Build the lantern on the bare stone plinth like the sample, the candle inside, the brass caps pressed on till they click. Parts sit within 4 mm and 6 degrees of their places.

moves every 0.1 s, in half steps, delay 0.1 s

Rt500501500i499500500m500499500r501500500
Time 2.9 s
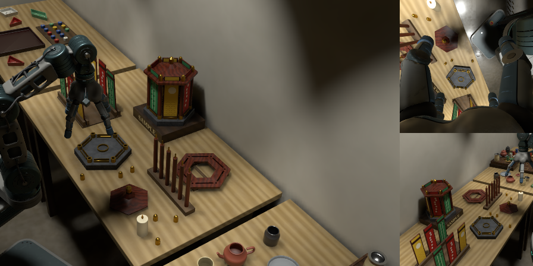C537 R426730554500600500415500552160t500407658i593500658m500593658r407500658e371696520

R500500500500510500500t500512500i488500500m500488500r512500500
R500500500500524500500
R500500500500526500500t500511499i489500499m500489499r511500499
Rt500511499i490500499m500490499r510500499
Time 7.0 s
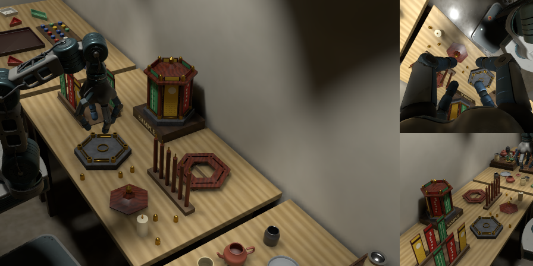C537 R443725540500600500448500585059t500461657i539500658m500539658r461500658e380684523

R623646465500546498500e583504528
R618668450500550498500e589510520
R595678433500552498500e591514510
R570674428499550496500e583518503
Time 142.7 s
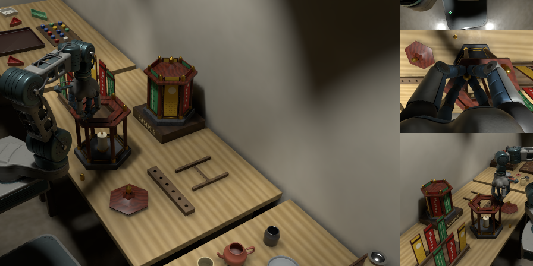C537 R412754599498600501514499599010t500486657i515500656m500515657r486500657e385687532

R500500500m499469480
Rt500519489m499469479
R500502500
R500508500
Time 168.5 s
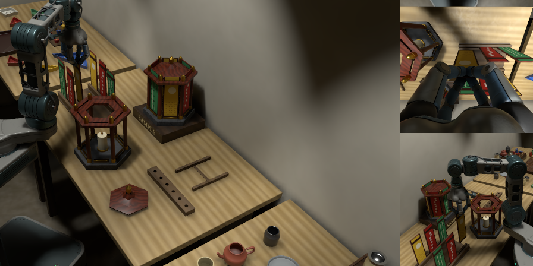C537 R387737673500600500514500599006t500488656i511500657m500513656r487500656e368684605

R532400468498480500500
R539408456500470500500
R543416445503466497500
R539428431507466494500
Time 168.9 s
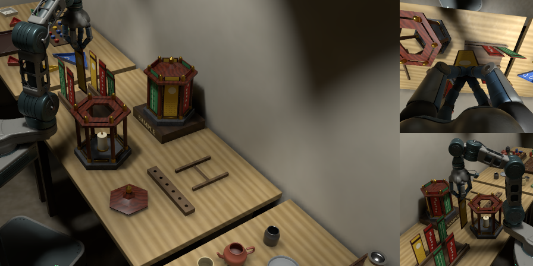C537 R394716665500600501499499600006t500489656i511500657m500513656r487500656e370684605

R536440416513468493500
R533456404512470491500
R532468398510470489500
R532480398504466489500
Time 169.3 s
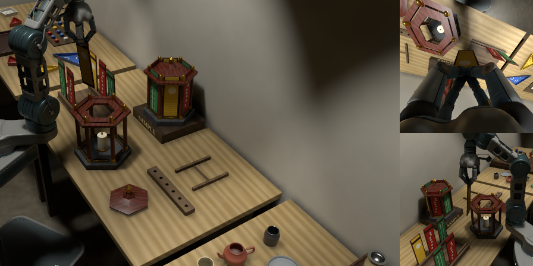C537 R402704647504599510476491597006t500489656i511500657m500513656r487500656e368684590

R532488398500464490500
R533492396498464490500
R533496396495464489500
R532498398491464490500
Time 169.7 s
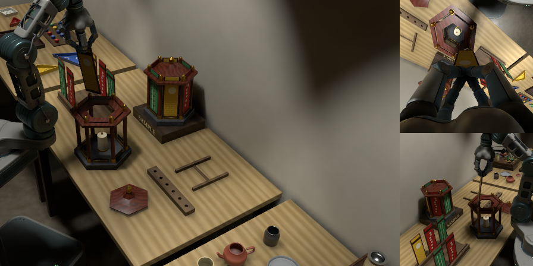C537 R408702625509599513451493587006t500489656i511500657m500513656r487500656e364685576

R531498402490464492500
R526500420490468494500
R520504446493474496500
R522512472492478500500
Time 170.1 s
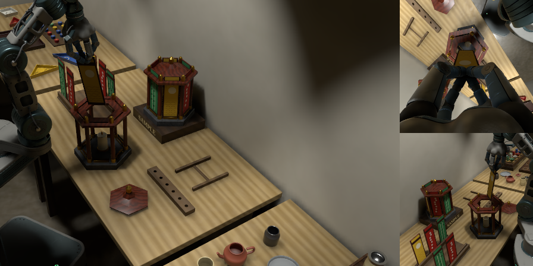C537 R414702606511599510431500573006t500489656i511500657m500513656r487500656e361684570

R530524487489482505500
R532530495490488509500
R523528503492492508500
R514520505495494505500t500519488i468501475r531501477
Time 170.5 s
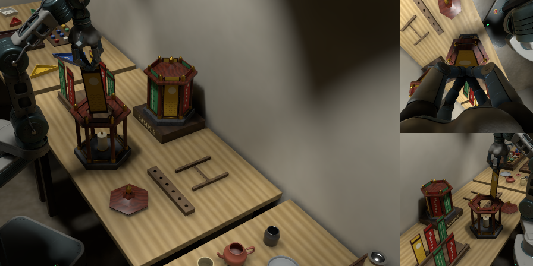C537 R420707603506600504423502564006t500489656i511500657m500513656r487500656e366684571

hold
hold
hold
hold
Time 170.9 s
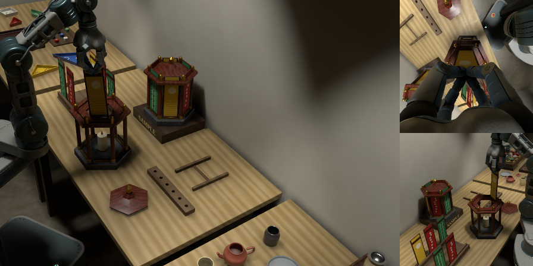C537 R421709604504600503422501562006t500488656i511500656m500513656r487500656e366684572

R504500491498500500500
R506502480
R506502474499500502500
R505502476497500503500
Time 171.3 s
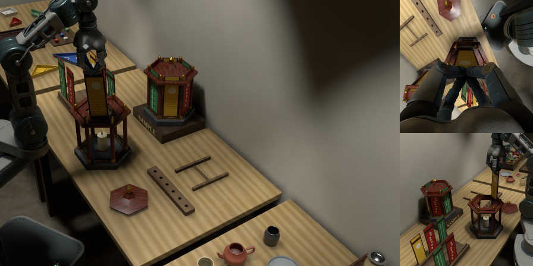C537 R422709601504600502422502562006t500488656i511500656m500513656r487500656e366684571

R506504488
R504506499499500502500
R505508505499500502500
R506510507499500502500
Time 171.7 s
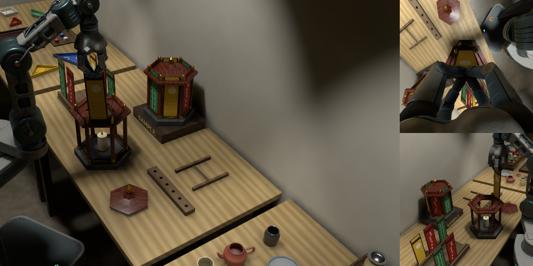C537 R422710599502600501422501562006t500488656i511500656m500513656r487500656e367684571

R506512507499500502500
R505510503499500502500
R502506501
hold
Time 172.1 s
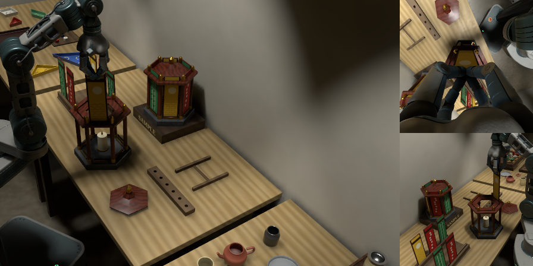C537 R424712600500600500421500562006t500488656i511500656m500513656r487500656e368684572

hold
hold
R500518500i468501475r531501477
R500540500i468501475r531501477
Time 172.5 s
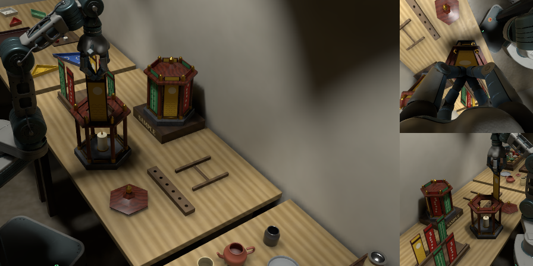C537 R424714600500600500421500562006t500488656i511500656m500513656r487500656e368684571

R500562498i468501475m499467475r531501477
R500578498i468501475m499467475r531501477e477500471
R500588498t500518489i468501475m499467476r531501477
R500588498i468501475m499467476r531501477
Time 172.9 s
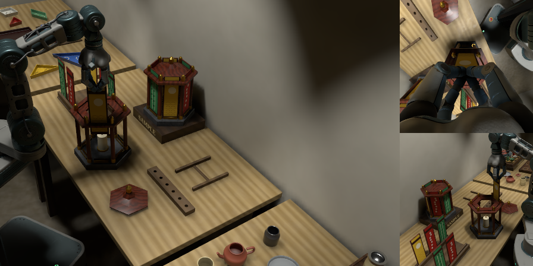C537 R424730600500600499421500562006t500488656i511500656m500513656r487500656e363684566

R500584500502500500500i468501475m499467476r531501477
R500576500i468501475m499467476r531501477
R500564500i468501475m499467476r531501478
R502554501500500500500i468501475m499467475r531501477
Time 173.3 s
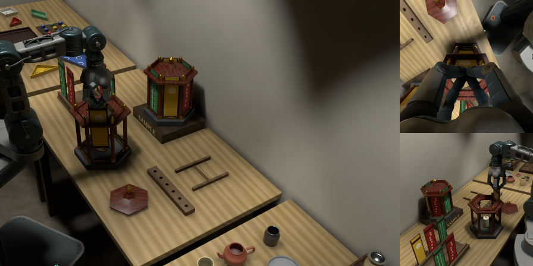C537 R424746600500600500421500562006t500488656i511500656m500513656r487500656e361684564

R502546501498500500500i468501475m499467475r531502477
R502542500i468502475m499467475r531502477
R500538500500500500500i468502475m499467475r531502477
R500536500i468502475m499467476r531502477
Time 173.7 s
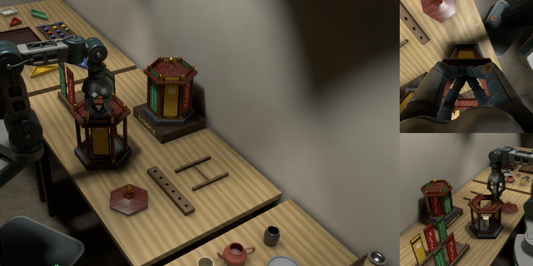C537 R424755600499600499421500562006t500488656i511500656m500513656r487500656e362684565

R500530500i468502475m499467476r531502477
R500520500i468502475m499467475r531502477
R500510500i468502475m499467475r531502477
Ri468502475m499467475r531502477
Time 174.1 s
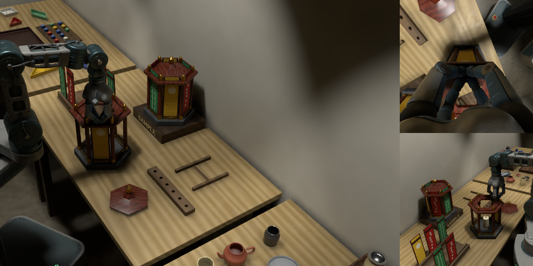C537 R424760600499600499421500562006t500488656i511500656m500513656r487500656e363684565

Ri468502474m499467475r531502477
Ri468502474m499467475r531502477
Ri468502475m499467475r531502477
Rt500509495i482501489m499482489r517501490
R500498500t500501500i500500501m500501500r499500500
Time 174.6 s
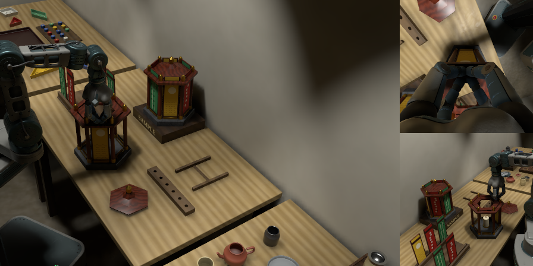C537 R424760600499600499421500562007t500488656i512500656m500514656r487500656e363684565

Rt500498500i502500500m500502500r498500500
Rt500496500i504500500m500504500r496500500
Rt500492500i509500499m500507500r493500500
Rt500491500i510500499m500508500r492500500
Rt500493501i508500500m500506501r494500501
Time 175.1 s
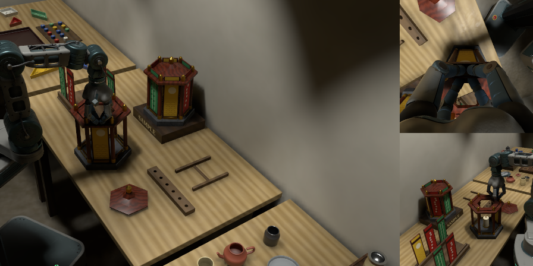C537 R424760600499600500421500562019t500482656i518500657m500520657r481500656e363684565

Rt500497501i503500501m500502501r498500501
hold
hold
hold
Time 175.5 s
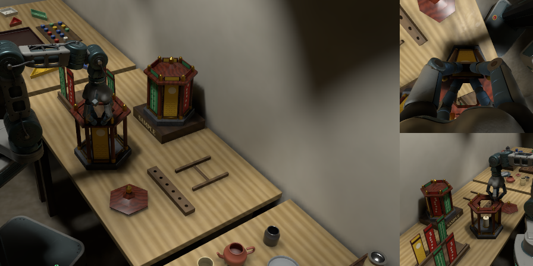C537 R424760600499600499421500562027t500477657i523500657m500523658r477500657e363684565

hold
R500486500t500498500i502500500m500502500r497500500
R499470502
R493456512i502500500m500502500r498500500
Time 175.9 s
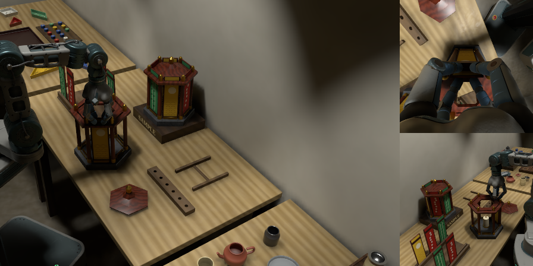C537 R424757600499600500421500562030t500475657i524500657m500524658r475500657e362684565

R487450524
R480462538501506498500
R474478549500512500500
R465490562500522500500
